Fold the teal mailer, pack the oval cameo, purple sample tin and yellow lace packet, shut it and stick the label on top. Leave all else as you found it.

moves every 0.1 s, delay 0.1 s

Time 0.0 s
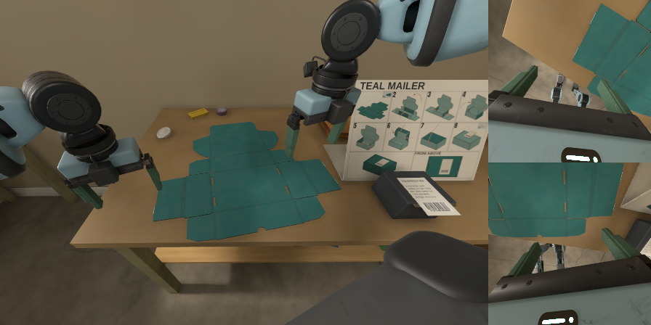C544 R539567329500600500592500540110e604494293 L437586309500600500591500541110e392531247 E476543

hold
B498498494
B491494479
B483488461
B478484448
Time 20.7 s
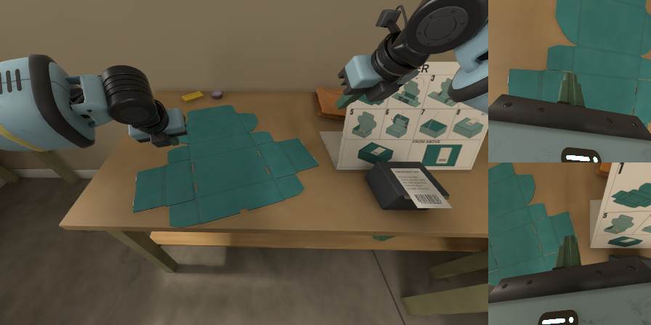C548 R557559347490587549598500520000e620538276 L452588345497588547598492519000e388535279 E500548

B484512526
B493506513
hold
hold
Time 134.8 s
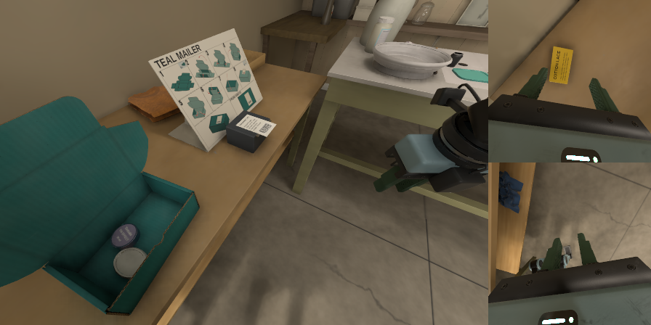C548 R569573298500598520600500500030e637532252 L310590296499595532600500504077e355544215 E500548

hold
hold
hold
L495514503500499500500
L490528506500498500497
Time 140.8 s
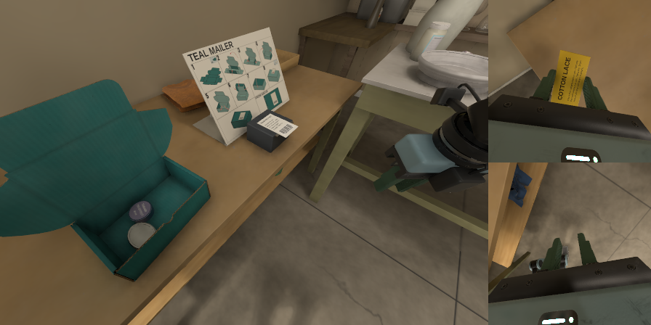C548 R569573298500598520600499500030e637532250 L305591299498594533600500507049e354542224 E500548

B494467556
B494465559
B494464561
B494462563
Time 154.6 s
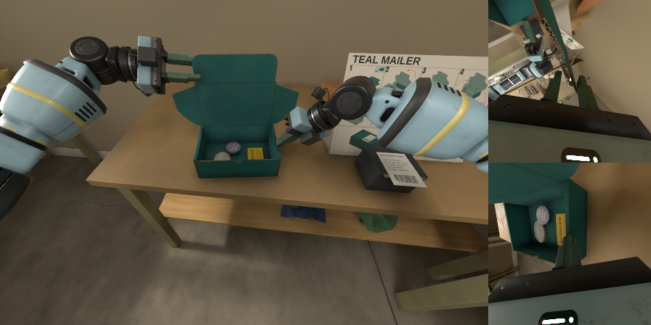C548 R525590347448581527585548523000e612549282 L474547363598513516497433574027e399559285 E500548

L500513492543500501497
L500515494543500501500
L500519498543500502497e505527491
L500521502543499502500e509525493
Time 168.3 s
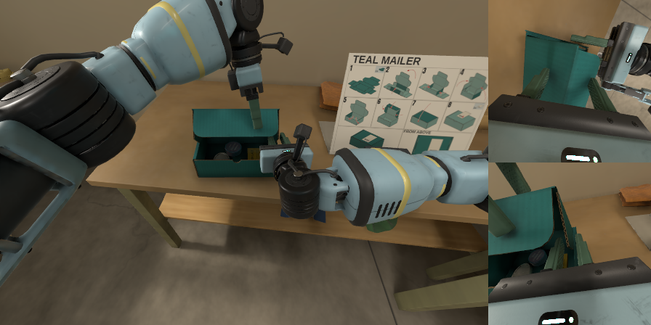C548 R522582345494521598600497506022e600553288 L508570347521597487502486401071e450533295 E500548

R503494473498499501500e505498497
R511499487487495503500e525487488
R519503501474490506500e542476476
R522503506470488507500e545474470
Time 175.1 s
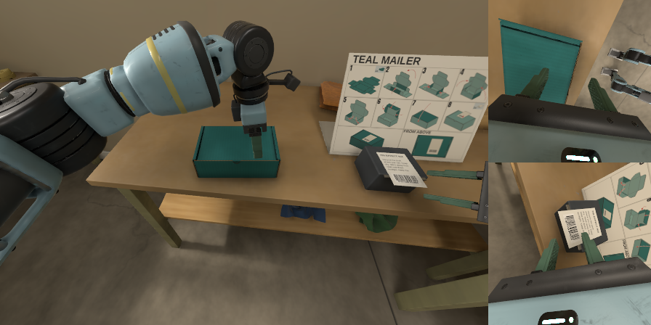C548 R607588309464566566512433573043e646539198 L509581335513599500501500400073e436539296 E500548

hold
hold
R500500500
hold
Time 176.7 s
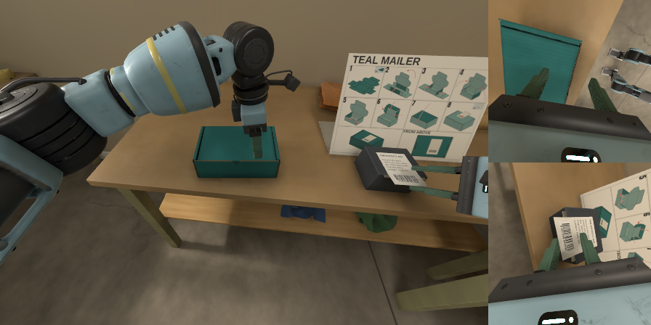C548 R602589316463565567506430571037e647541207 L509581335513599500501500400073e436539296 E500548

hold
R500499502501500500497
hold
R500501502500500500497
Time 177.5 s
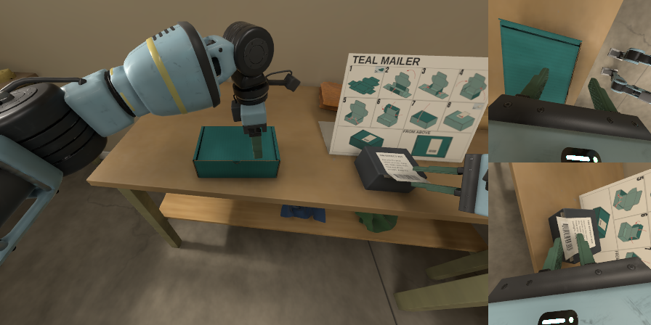C548 R602588316463565567506430571026e647541207 L509581335513599500501500400073e436539296 E500548

hold
R500502502500500500497
hold
R500501501500500500497 L497500501500499500488
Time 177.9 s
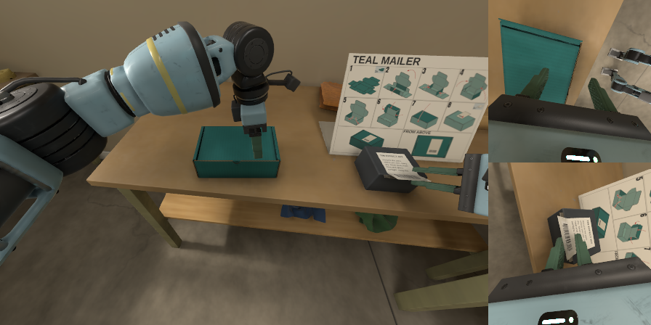C548 R602588317463564567506430571020e647541207 L509581335513599500501500400073e436539296 E500548

R500496501 L482499507499495499500
R500492502500500500497 L466499513498491497478
R500491503 L457499516498489497500e466501497
R500490503500500500497 L456499516498489497488e466500495
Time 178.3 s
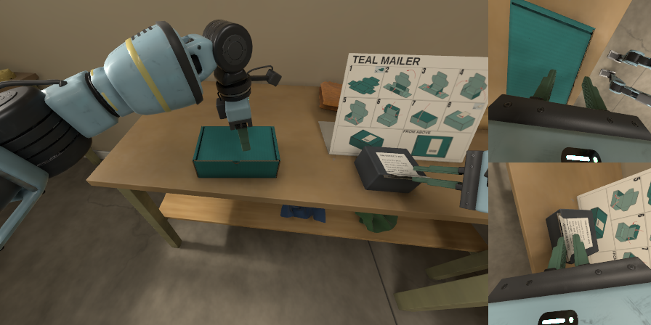C548 R602586317463564567506430571014e647541208 L499581339516599500511498401048e430540296 E500548

R500489503 L458499516498489497500e469500494
R500487505500500500497 L458499516498489497488e474502495
R500487506 L457500517497489498500e477503494
R501485505500500500497 L457499517497489498475e477502492
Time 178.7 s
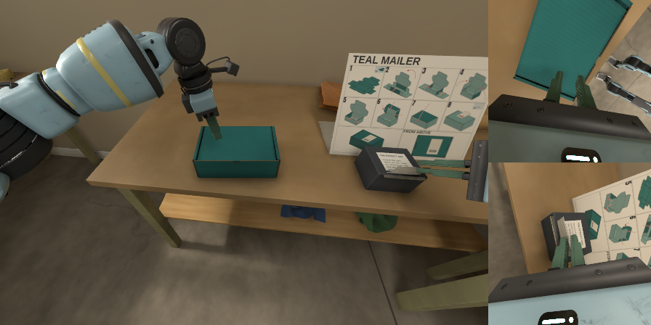C548 R602581319463564567506430571007e647541209 L480580346520598500527494404025e416540293 E500548

R501478503 L457499516498489497500e479500494
R500469501 L457499516498489497500
R499466500 L457498516498489498500
R496468501 L460499515498490498500
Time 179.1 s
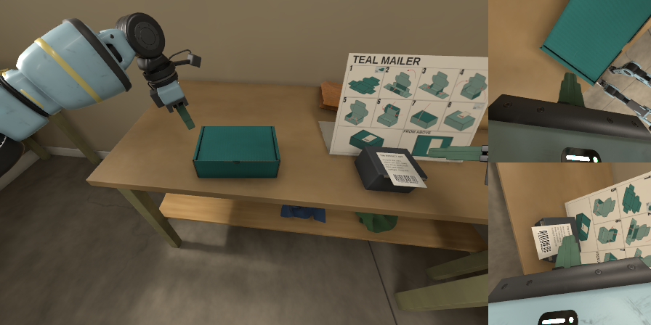C548 R603570320463564567506430571000e648541210 L461580353524597500543489410000e407541290 E500548

R478480507500499500500 L476499510499493499500
R458493513500498500500
R449500516500498500500 L501500501500500500500
R448500516500498501500 L501500500
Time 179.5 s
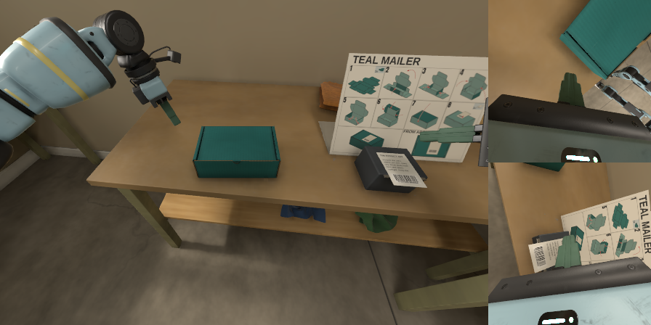C548 R591563324462565566504430571000e647541218 L452580356525597501550487414000e403541289 E500548

R448500515e493501544
R448500515501498500500e489499546
R449500515e486497546
R449500515500498500500e482500548 L500501500
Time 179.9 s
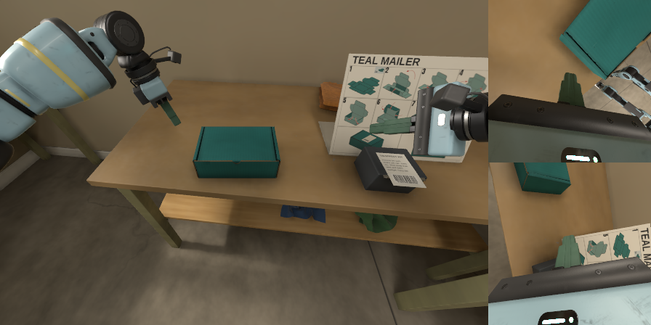C548 R565563331460564566503429571000e642542243 L452580356526597500550487414000e403541289 E500548

R448499515e477499549
R449500515500499500500
R449499515500498500500
R449500515
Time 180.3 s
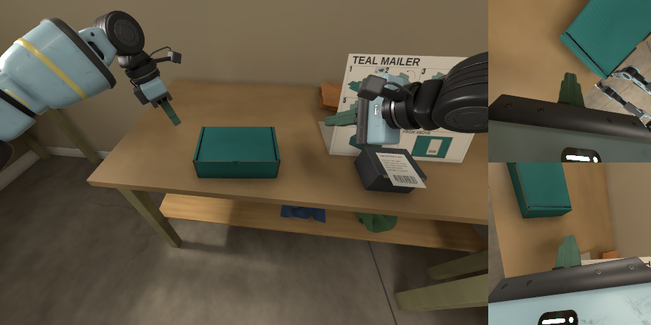C548 R543563338459564564501430571000e631542264 L452580356526597500550487414000e403541289 E500548

R448499515500498500500
R448500515e462498538
R449500515500499500500e461496534
R449499515500498500500e460496530
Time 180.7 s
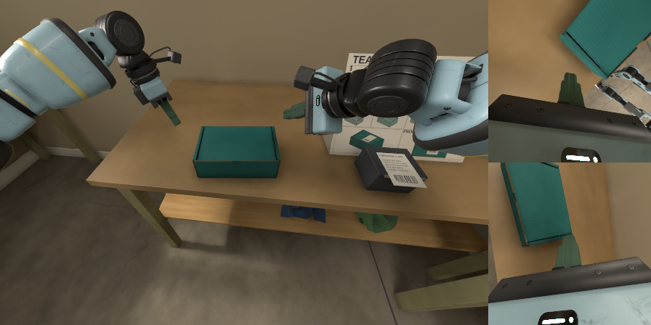C548 R520562344457565563499430571000e614540280 L452580356526597500550487414000e403541289 E500548

R449499515e458498527
R453499513501499501500e460498522
R471500508
R490500503
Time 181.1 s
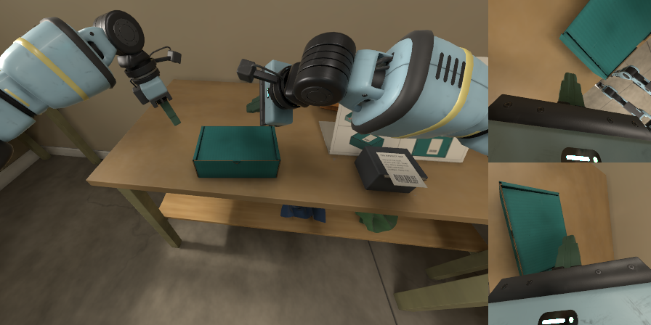C548 R502563349456564563498430571000e600540289 L452580356526597500550487414000e404541289 E500548

hold
R501500500500499500500
hold
hold
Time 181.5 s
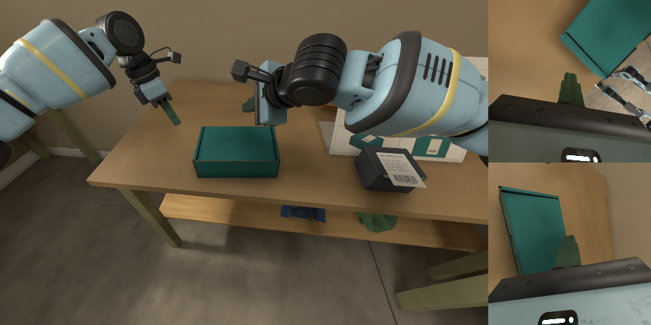C548 R501563349455564562498429571000e598540290 L452580356526597500550487414000e403541289 E500548

R521504491500501500512
R542509483
R551512480500502500500
R549512479
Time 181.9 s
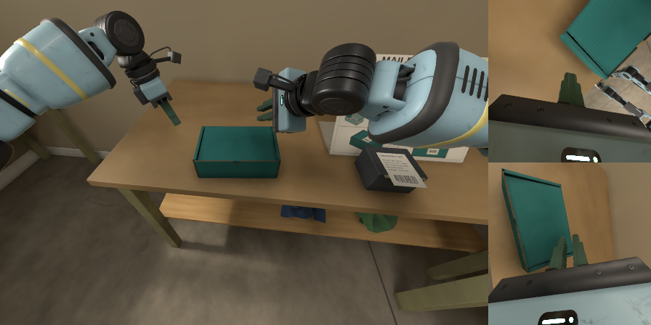C548 R515566344457564563499429571012e611543283 L452580356526597500550487414000e403541289 E500548

R548511480500501500500e543504465
R548512480500501500505e540502462
R549512480500502500500
R549512480499502500505
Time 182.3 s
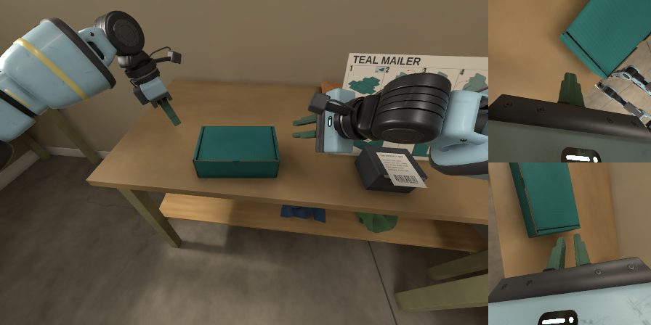C548 R537571335458564565501429570017e629544266 L452580356526597500550487414000e403541289 E500548

R548512480
R548512480500501499504
R549511480
R549511480500501500504
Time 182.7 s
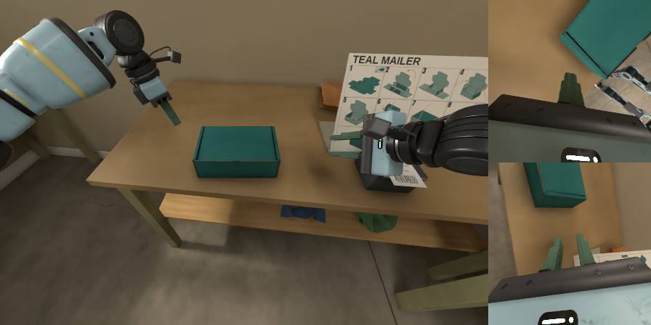C548 R555575327459564565501429571026e639545250 L452580356526597500550487414000e403541289 E500548

R548512480500502500500
R548512480500502500505
R549511480
R549511480499501500504
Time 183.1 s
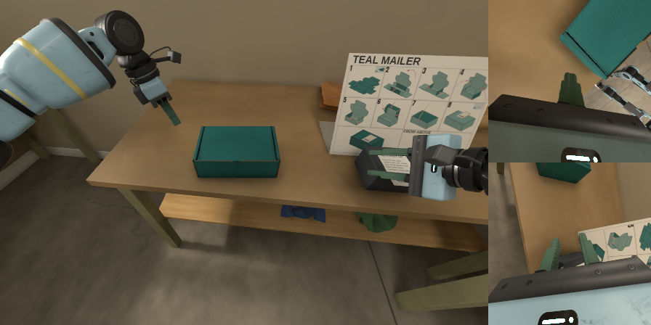C548 R577580319460564566503429571035e647544225 L452580356526597500550487414000e403541289 E500548

R549512480500502500500e500494453
R549512480500502499504
R549511480
R545513482500501500500
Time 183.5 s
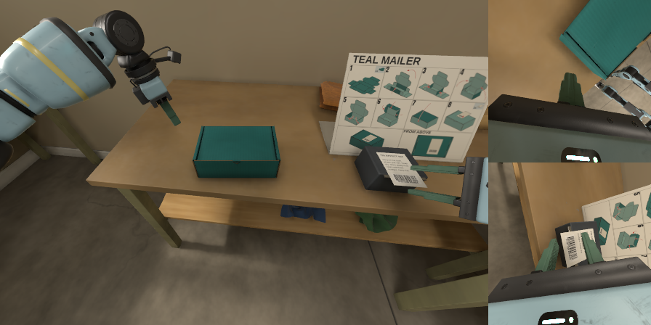C548 R601586309462564567505429571043e646540200 L452580356526597500550487414000e403541289 E500548

R526514492500501500500
R505513505
R493509514
R490503519
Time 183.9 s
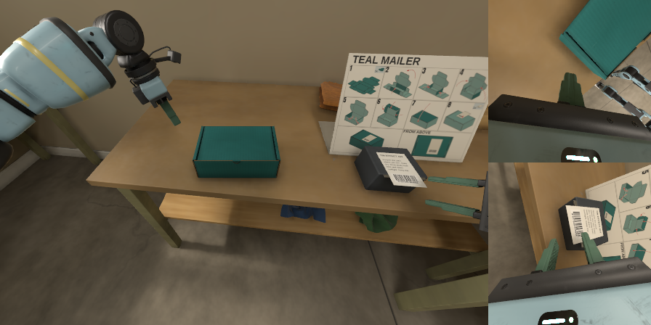C548 R607591308462564567506429571043e646539197 L452580356526597500550487414000e403541289 E500548

R490500520
R491500518
R494500511
hold
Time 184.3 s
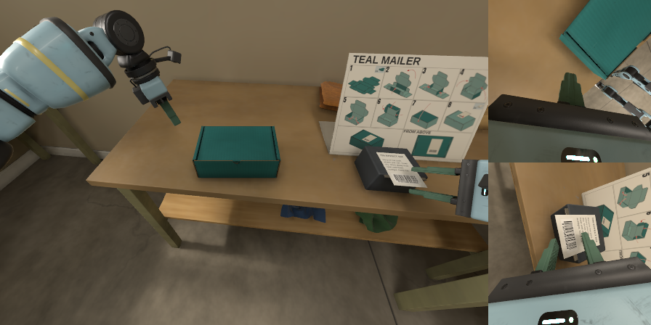C548 R602591316463564567505430571043e647541208 L452580356526597500550487414000e403541289 E500548

hold
R500500500
R500500501500500500494
R500498501
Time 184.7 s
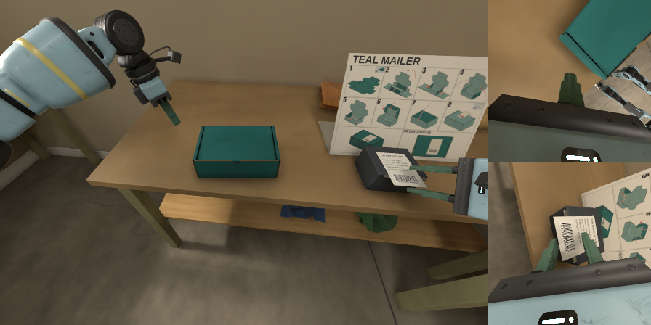C548 R602591317463564567505429571043e647541208 L452580356526597500550487414000e403541289 E500548

R500497501
R500496501500500500494
R500496501
R501497503500500500494
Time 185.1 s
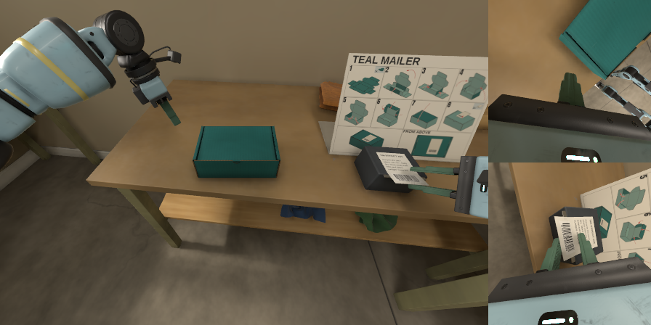C548 R602589317463564567505430571031e647541208 L452580356526597501550487414000e403541289 E500548

R500497503
R500498502500500500494
hold
R500500500500500500494
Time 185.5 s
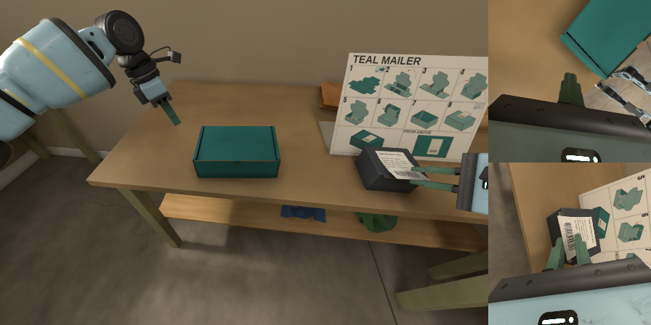C548 R602589317463565567505430571019e647541208 L452580356526597500550487414000e403541289 E500548

hold
R500501500500500500496
hold
R500500500500500500497
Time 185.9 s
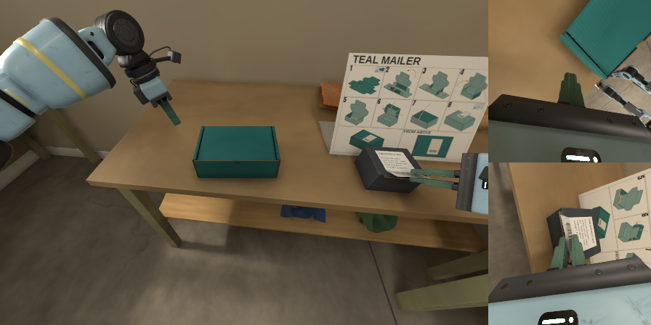C548 R602589317463564567505430571009e647541208 L452580356526597500550487414000e403541289 E500548

hold
R500499499500500500497
R500493500
R500488499
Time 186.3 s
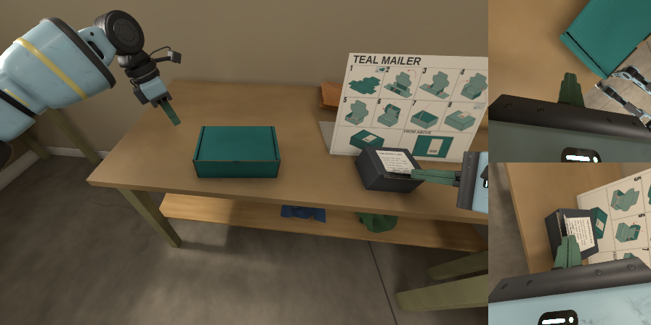C548 R603587318463564567506429570000e647541208 L452580356526597500550487414000e403541289 E500548

R500478502
R500473504
R500472503
R500472501
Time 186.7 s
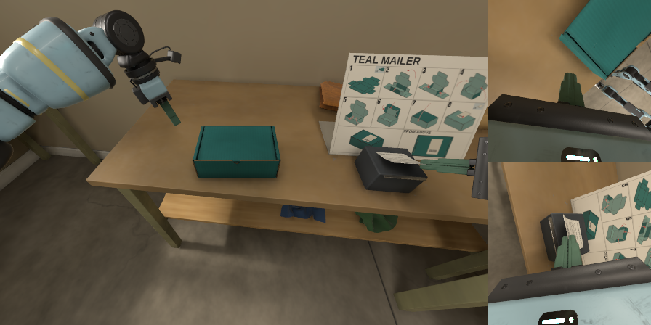C548 R603578319463564567505429571000e647540208 L452580356526597500550487414000e403541289 E500548

R500471500
R500473500
R500484501
R500495501
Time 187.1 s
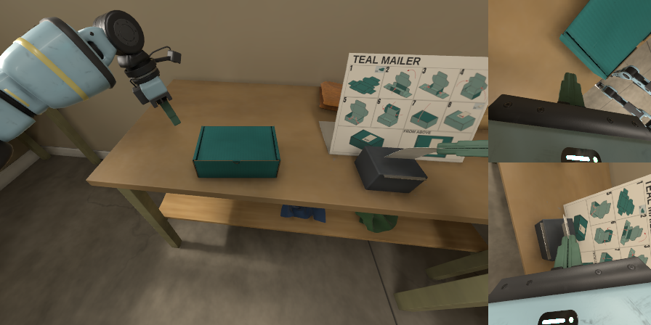C548 R603566319463564567505429571000e647540209 L452580356526597500550487414000e403541289 E500548

hold
hold
R478499507500499500500
R456499513
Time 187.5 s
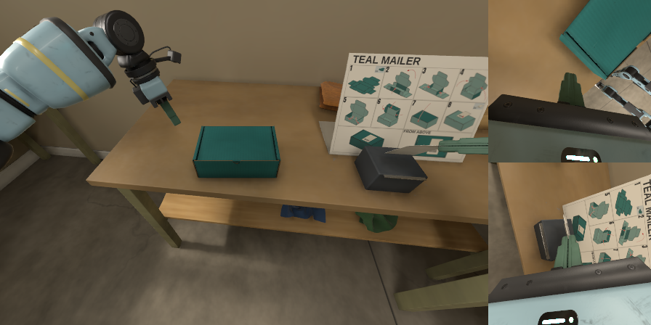C548 R602566319463564567505429571000e647540209 L452580356526597500550487414000e403541289 E500548

R447499517500498500500
R447498517
R448498516500498501500e493502547
R448498515e490500547
